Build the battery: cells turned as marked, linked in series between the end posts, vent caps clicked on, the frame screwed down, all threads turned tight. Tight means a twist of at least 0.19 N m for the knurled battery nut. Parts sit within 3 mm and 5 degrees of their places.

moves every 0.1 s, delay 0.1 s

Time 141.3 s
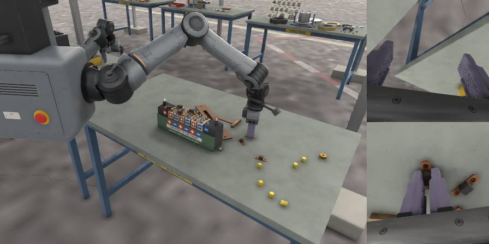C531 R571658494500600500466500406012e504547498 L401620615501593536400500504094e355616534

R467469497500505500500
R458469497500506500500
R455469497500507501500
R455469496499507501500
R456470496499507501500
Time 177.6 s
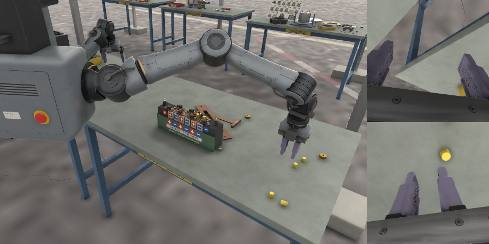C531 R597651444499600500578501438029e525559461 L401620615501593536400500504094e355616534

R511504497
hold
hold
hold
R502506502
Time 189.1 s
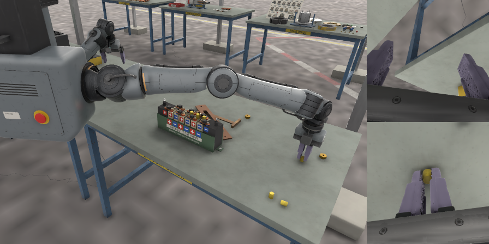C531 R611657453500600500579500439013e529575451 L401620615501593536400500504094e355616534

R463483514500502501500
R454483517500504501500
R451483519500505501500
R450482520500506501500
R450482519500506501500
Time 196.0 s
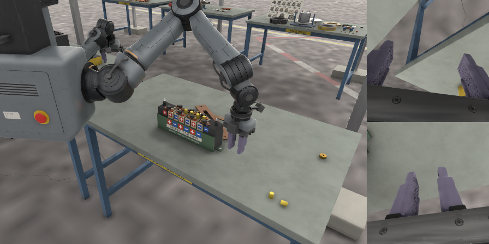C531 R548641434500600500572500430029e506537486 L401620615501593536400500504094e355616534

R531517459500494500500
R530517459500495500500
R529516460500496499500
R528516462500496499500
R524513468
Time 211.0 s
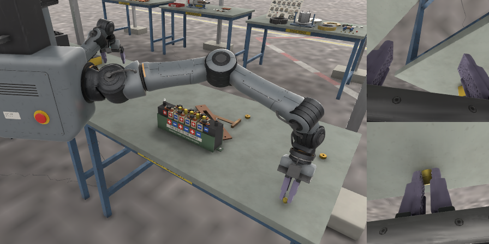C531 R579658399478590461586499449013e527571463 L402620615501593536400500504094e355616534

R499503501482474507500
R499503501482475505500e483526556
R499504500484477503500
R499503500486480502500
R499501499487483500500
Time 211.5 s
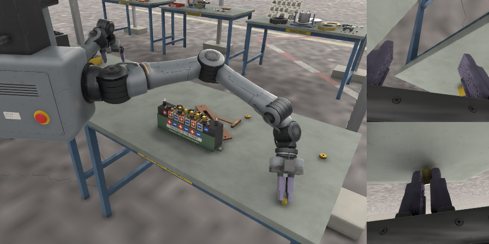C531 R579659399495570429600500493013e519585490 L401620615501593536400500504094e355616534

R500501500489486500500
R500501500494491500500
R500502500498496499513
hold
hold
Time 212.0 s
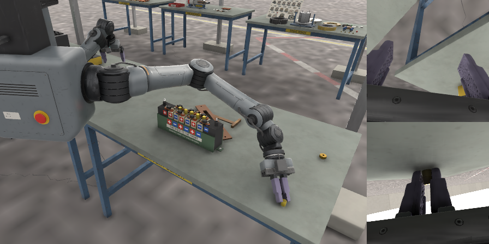C531 R579660399509560420599500511014e514593498 L401620615501593536400500504094e355616534

hold
hold
hold
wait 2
R500493504507500501500
R500487506516500502500
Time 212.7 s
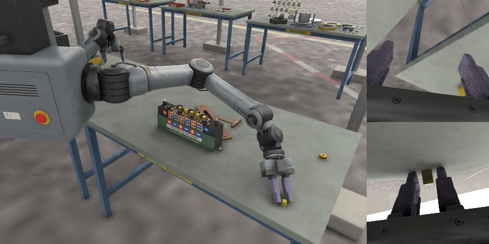C531 R579660399509560420599500511026e514592498 L401620615501593536400500504094e355616534

R502488502527500503500
R502493497535500504503
R501495493539500504500
R500495493539500504500
R499495493534499504500
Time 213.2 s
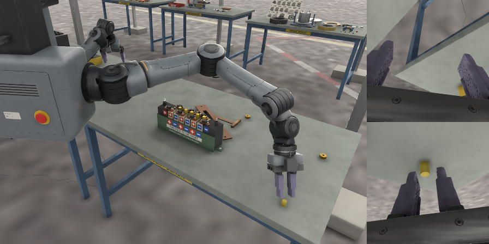C531 R580654399504594467599499511029e526569468 L402620615501593536400500504094e355616534

R499496493527499503500
R497499497517500502500
hold
hold
hold
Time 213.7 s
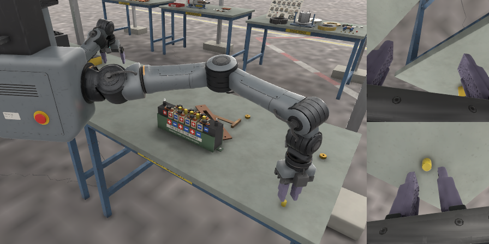C531 R579653397500600500599500512029e528573448 L401620615501593535400500504094e355616534

hold
hold
R500500499
R501500499
hold
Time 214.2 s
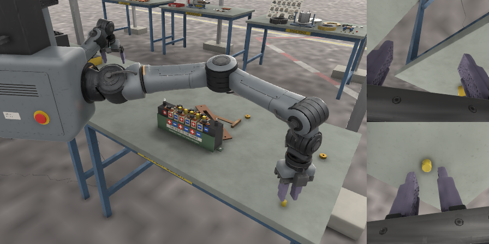C531 R579653397500600500599500512029e528573448 L401620615501593536400500504094e355616534

hold
hold
R499507502500500501500
R498514504e499493503
R498515504
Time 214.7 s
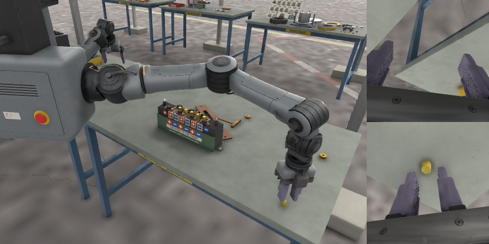C531 R579655397500600500599500512029e528573448 L401620615501593536400500504094e355616534

R499512503
R500507500
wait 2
R500500500500500500471
hold
R500501500e499495500
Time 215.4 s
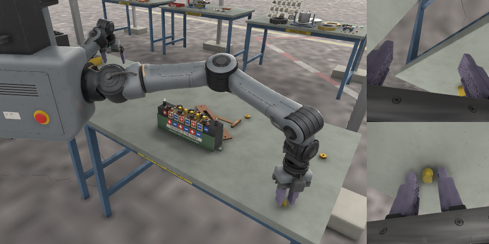C531 R579659398500600500599500512029e528572448 L401620615501593536400500504094e355616534

hold
hold
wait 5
R500500501
hold
hold
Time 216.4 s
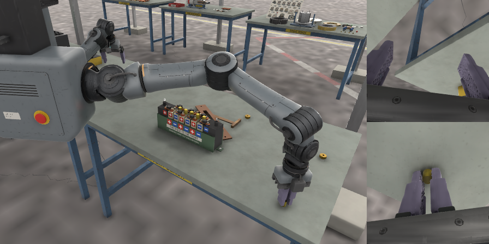C531 R579660398500600500599500512013e528571448 L401620615501593536400500504094e355616534

hold
R500498500 L500498500
R500492500e500491501 L500492500e500492500
R500484500e500483501 L500484500e500484500
R501477500e500479501 L500477500e500478500
R500475500e500478501 L500475500e500477501
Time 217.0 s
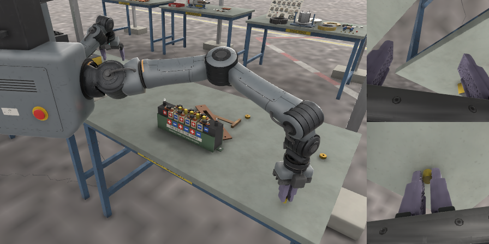C531 R579653398500600500599500512013e528565448 L401614615501593536400500504094e355610534

R500477500e500479501 L500477500e500478501
R500479500e500480501 L500480500e500480500
R500481500e500480501 L500482500e500481500
R500481500e500481501 L500482500e500481500
R500483500e500481500 L500483500e500482499
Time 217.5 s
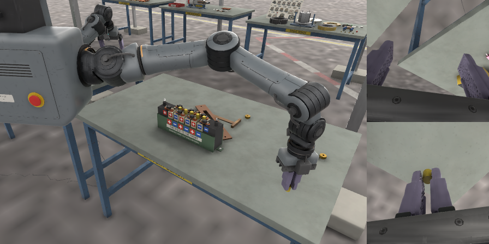C531 R578641398500600500599500512013e528554449 L401602615501593536400500504094e355599534

R500489500e500483500 L500488500e499486498
hold
hold
hold
hold
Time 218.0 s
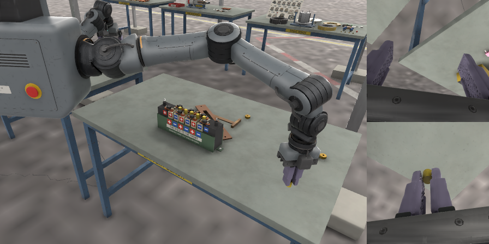C531 R578639398500600500599500511013e528549448 L401599615501593536400500504094e355595533

hold
R496493506
R489487513e495476520
R480487525500503500500
R472491535500506500500
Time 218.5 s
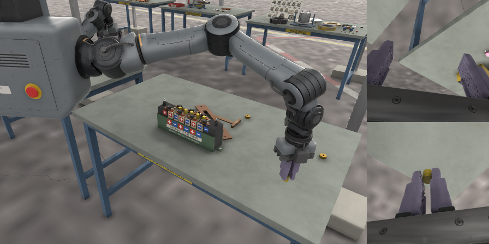C531 R574634404500600500600500510013e526541456 L401599615501593536400500504094e355595534

R468493539500509500500
R467493541500511501500
R469492541500513501500
R470492541500514501500
R470492542500514501500
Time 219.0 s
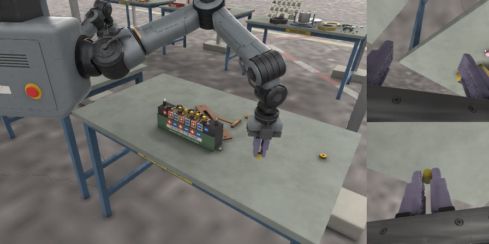C531 R557630426500600500599500488013e516529481 L401599615501593536400500504094e355595534

R470492542500515500500
R470492543500515500500
R471492543500514501500
R472491543500514501500
R472491543501514500500
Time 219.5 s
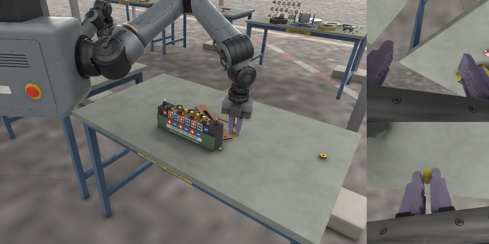C531 R540626450500600499592500462013e498520501 L401599615501593536400500504094e355595534

R472493543501514500500e460484524
R471494543500514501500e457485522
R471495543500514501500
R470497543500514500500
R469500541500514500500
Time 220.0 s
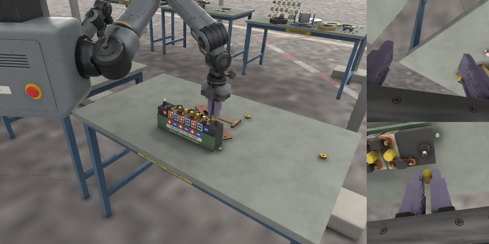C531 R524623474500600500579500438013e474513513 L401599615501593536400500504094e355595534

R468501540500514500500
R466502539500515500500
R464503537501515500500
R461503535501514500500e453497504
R459503533500512501500e452498501
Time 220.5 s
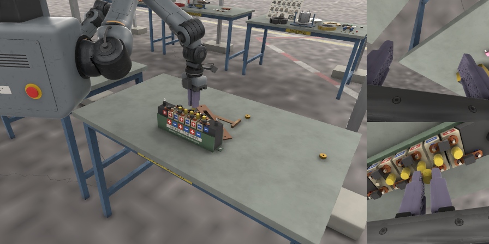C531 R505624494501600500559500419013e447512520 L401599615501593536400500504094e355595534

R459503530500509501500e451501499
R462504525500507500500e455504497
R472507517
R485509509
R495506504
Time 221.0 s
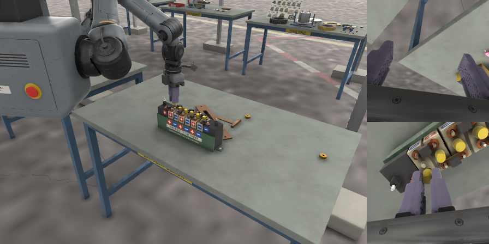C531 R487627506500600500551499414013e428515519 L401599615501593536400500504094e355595534

R499502501
hold
hold
R504504502500501501500
R508508504
R506509503
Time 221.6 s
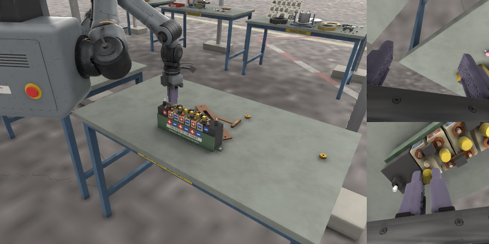C531 R488629507499600500550500413013e430516521 L401599615501593536400500504094e355595534

R501508501
R499508500
R500508500
R501508500
R500510500
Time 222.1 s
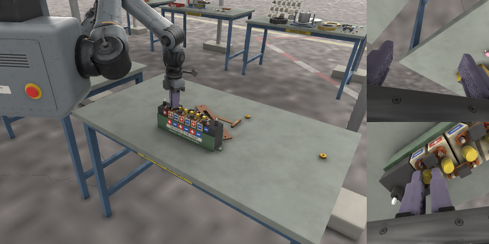C531 R489633507499600500550500413014e432519523 L401599615501593536400500504094e355595534

hold
hold
R500504500
R500500500
R500499500
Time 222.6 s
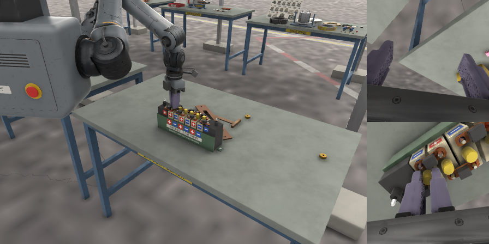C531 R489634507499600500550500413013e432519523 L401599615501593536400500504094e355595534

hold
hold
hold
R500499500500500501510
R500499500500500501506
hold
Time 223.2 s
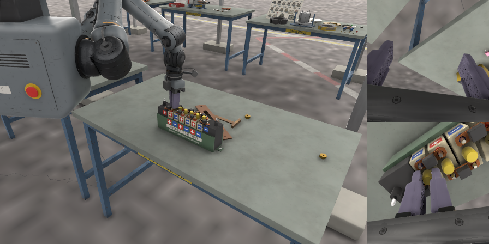C531 R489633507499600500550501413016e433519523 L401599615501593536400500504094e355595534

hold
R500498500500500500540
R501489500500499500540
R504480500500497500540
R517480502500486500540
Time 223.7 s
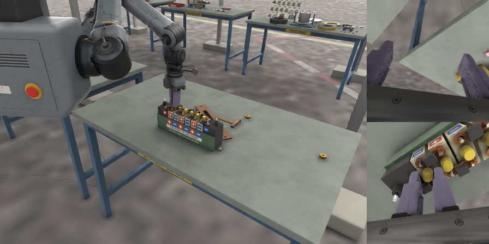C531 R490629507499600500552501414030e431516521 L401599615501593536400500504094e355595534

R531486505500474499540e522493498
R541498507500467499529
R544509507500463500500
R544516506500462500500
R542519507501462500500
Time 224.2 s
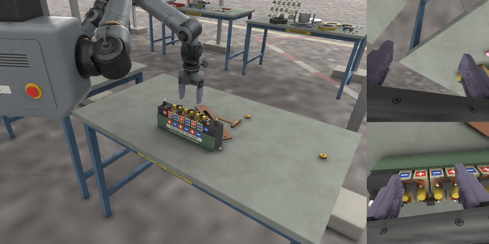C531 R511629511499600499592501460074e449520524 L401599615501593536400500504094e355595534

R541523506501461499500
R539526506501462499500
R536527506500465499500e534528503
R532527505500470500500
R524521504501481500500
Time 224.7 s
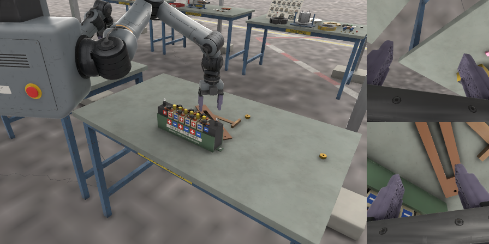C531 R531643514499600499597501526074e469535527 L401599615501593536400500504094e355595534

R516514502501491499500
R507508501
R501503501
hold
hold
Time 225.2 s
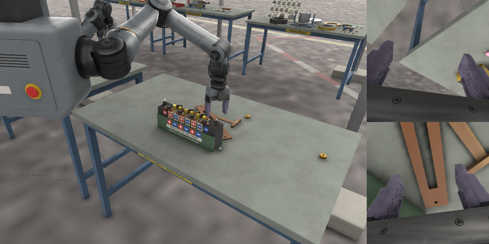C531 R536647515500600500594500534074e473539527 L401599615501593536400500504094e355595534

R498509505501500501500
R497519510502500503500
R496526512502500503500
R496528513502500503500
R497525508502500502500
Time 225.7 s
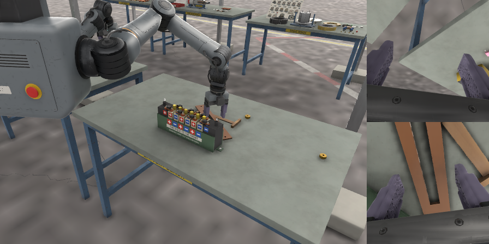C531 R534657520496600503594503534074e477545527 L401599615501593536400500504094e355595534

R499519503
R499510500
hold
hold
R501500501500500500460
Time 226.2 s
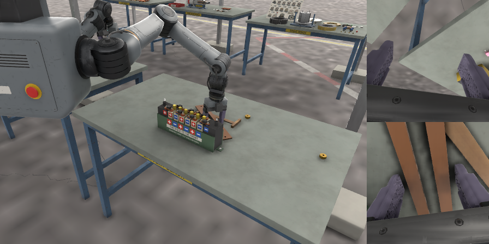C531 R534662520495600504594503534074e478549527 L401599615501593536400500504094e355595534

R501500500500500500460
R500500500500500500460
hold
hold
R500500500500500500460
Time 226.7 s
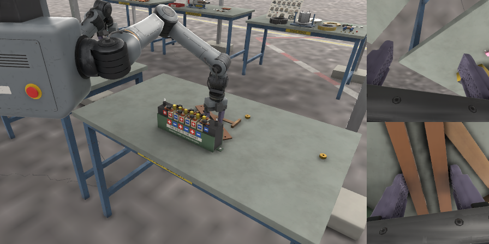C531 R534662520495600504594503534055e478549527 L401599615501593536400500504094e355595534

R500500500500500500490
R500500500500500500490
R500500500500500500490
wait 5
R500488500
R500474500
R500461500e492472497
R500452500e490466495
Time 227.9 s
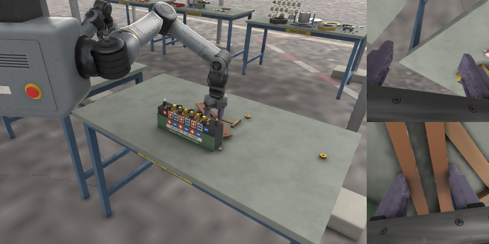C531 R534655520496600504594503534055e476542527 L401599615501593536400500504094e355595534

R501447500e489465493
R501446500e488467492
R500446500499498500500e487469491
R498448498499494500500e485471491
R489456490499489500500
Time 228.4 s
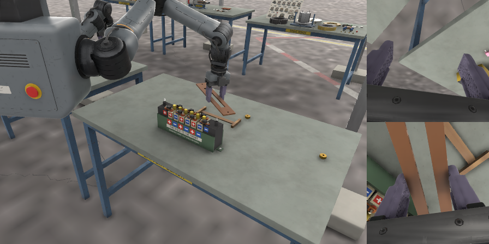C531 R534626520496600503593503536055e468524522 L401599615501593536400500504094e355595534

R479467480499485499500
R469484471499482498500
R463499465499481499500
R461505462499482499500
R463507463499482499500e474505506
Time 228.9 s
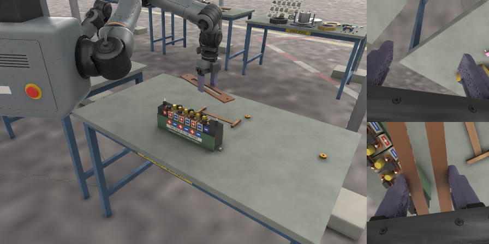C531 R519615506498600501578501563055e452521525 L401599615501593536400500504094e355595534

R469518470499484499500e483510507
R476528477499487499500e494517509
R487527487500493499500
R496521495500498500500
R500512499
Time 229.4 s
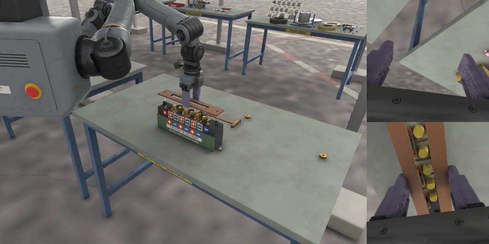C531 R506626494500600501562500578055e449528529 L401599615501593536400500504094e355595534

hold
hold
hold
R500500500
R500502500
R500504500
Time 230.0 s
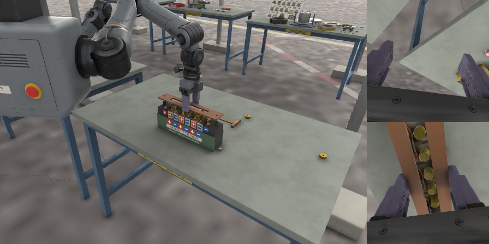C531 R506628494500600500562500578055e449529529 L401599615501593536400500504094e355595534

R500505500
R500505500
R500505501
R500505501
R500505500
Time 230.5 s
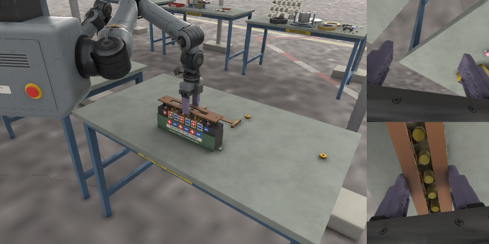C531 R506631494500600500562500578055e450531530 L401599615501593536400500504094e355595534

R500505500
R500505500
R500505500
R500500500
hold
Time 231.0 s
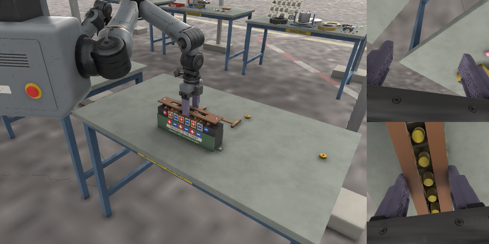C531 R506632494500600500562500578055e450532530 L401599615501593536400500504094e355595533

hold
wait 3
R499501501
R498502502500500499500
R497502502
R496502503
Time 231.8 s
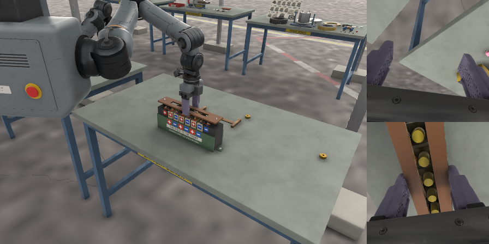C531 R506632494500600500562500579055e450532530 L402599615501593536400500504094e355595534

hold
R497502502
R498502501
R500502500
R501502499
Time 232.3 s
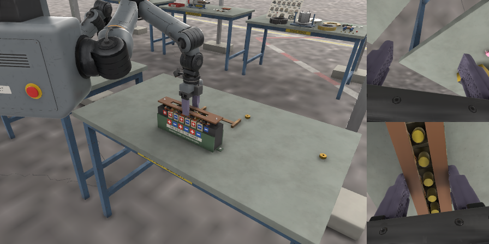C531 R506632494500600500562500579055e450532530 L402599615501593536400500504094e355595534

R502502498
R503502498
R503501498
hold
R502499498
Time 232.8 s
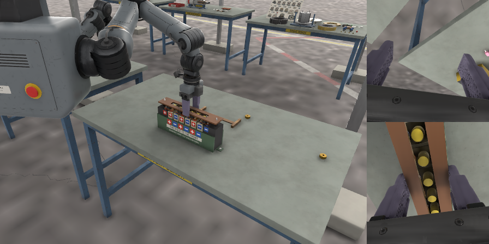C531 R507633494500600500562500578055e451533530 L401599615501593536400500504094e355595534

R500499500
R499499501
hold
R499500501
hold
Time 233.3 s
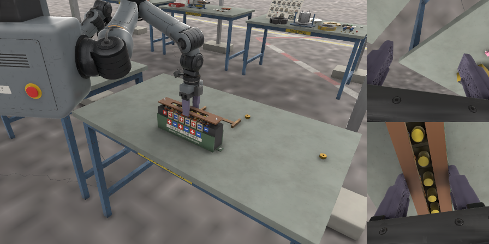C531 R506633494500600500562500578055e450533530 L401599615501593536400500504094e355595534

hold
hold
R500501500
R500503500
hold
hold
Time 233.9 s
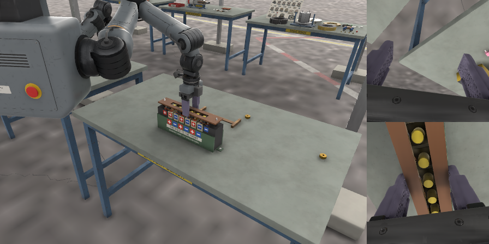C531 R506633494500600500562500578055e450534530 L401599615501593536400500504094e355595534

R500500500
hold
R500500500500500500513
hold
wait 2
R500498500
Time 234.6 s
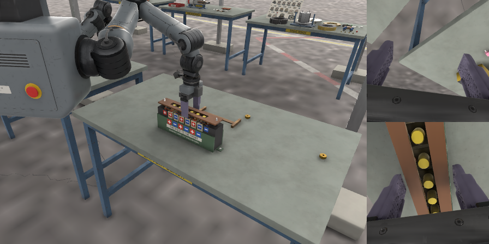C531 R506633494500600500562500579068e450534530 L401599615501593536400500504094e355595534

R500489500
R500477500500500500470
R504465499501503501500
R510462497501508502500
R525481493503516503500e532479486
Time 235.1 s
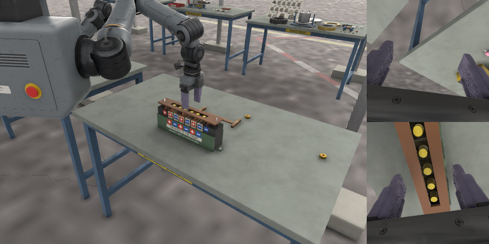C531 R508620493499600501566500575059e449524527 L401599615501593536400500504094e355595534

R539504489505523505500
R546514487506527505500
R548512487507530504500
R548508487508531503500
R550504487509531502500
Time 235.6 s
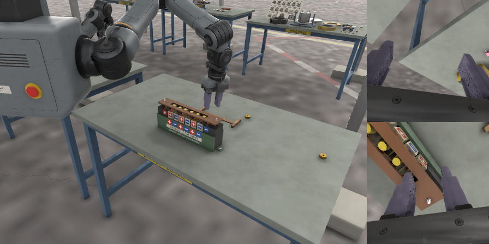C531 R532624487495599515595500532038e483521515 L401599615501593536400500504094e355595533

R552504487509531501500e547494460
R552506487509531500500
R550511487509531499500
R550515487509531498500
R550516487509531496500
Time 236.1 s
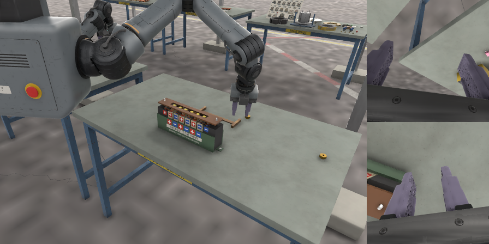C531 R560629480508595531597501475038e505522494 L401599615501593536400500504094e355595534

R551516487508531495500
R552516487508531494500
R552516486507531494500e517510476
R552515485507531493500e514509479
R552515484506531492500
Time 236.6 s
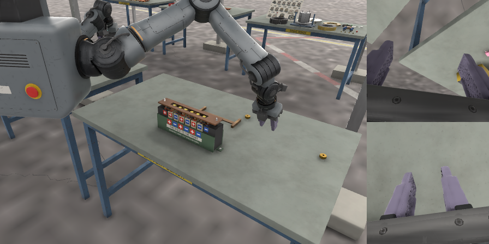C531 R588638472535588532566501425038e516528480 L401599615501593536400500504094e355595534

R551515484504531491500
R551515483503531491500
R551515483503530491500
R550515482502527491500
R547514484500520493500
